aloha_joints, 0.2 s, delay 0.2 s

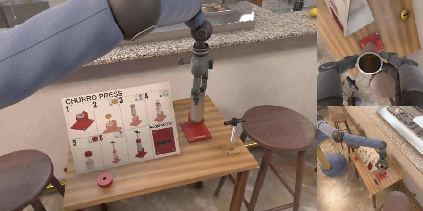R joints -3 110 -28 62 -71 31 101, 403 -1093 206, 0 1 -100, 79 -61 -1, 51, tips 0 -40 176, 15 34 178, -15 33 178. Torso joints 640. Base. Camera -351 -673 758, 78 -25 -57, -34 -94 -5
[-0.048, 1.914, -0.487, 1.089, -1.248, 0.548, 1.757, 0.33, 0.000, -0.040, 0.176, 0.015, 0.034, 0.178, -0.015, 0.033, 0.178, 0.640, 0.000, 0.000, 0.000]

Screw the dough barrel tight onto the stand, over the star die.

[-0.062, 1.929, -0.506, 1.100, -1.215, 0.574, 1.617, 0.38, 0.000, -0.043, 0.176, 0.015, 0.038, 0.178, -0.015, 0.037, 0.178, 0.640, 0.000, 0.000, 0.000]
